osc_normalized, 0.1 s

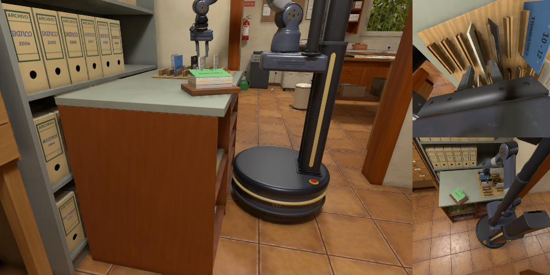R 478 125 902, 1 -21 -98, 100 9 0, 36. Base. Camera 74 1410 968, 26 -89 -38, -96 -29 1

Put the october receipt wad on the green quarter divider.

[0.000, 0.000, -0.023, -0.003, 0.002, 0.000, 0.78, 0.000, 0.000, 0.000]
